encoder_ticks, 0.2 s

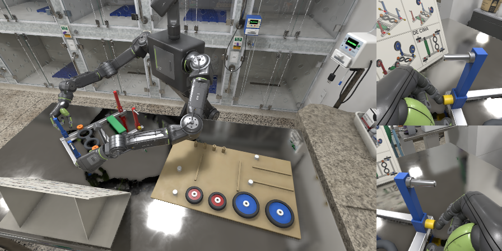R joints 49 34 -41 75 70 -48 36, 646 -152 38, 5 69 -72, 100 -7 0, 13, tips 15 27 124, 15 66 125, 6 44 74, -10 40 66, -21 39 60. L joints 62 35 -66 71 80 -35 43, 658 110 34, 3 -71 -71, -100 -5 1, 12, tips 15 -27 124, 15 -66 125, 7 -43 74, -10 -40 66, -21 -39 59. Torso joints 437. Base. Camera 697 782 725, -51 -51 -69, -71 70 1
2608,2437,1582,2899,2845,1506,2456,13,15,27,124,15,66,125,6,44,74,-10,40,66,-21,39,60,2756,2448,1301,2852,2958,1650,2535,12,15,-27,124,15,-66,125,7,-43,74,-10,-40,66,-21,-39,59,437,0,0,2048

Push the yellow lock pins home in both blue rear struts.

2616,2442,1564,2906,2850,1514,2469,13,14,27,125,15,66,125,7,44,74,-10,40,66,-22,39,60,2758,2446,1300,2856,2955,1649,2541,12,15,-28,124,15,-65,125,6,-43,74,-10,-40,66,-21,-40,59,436,0,0,2048
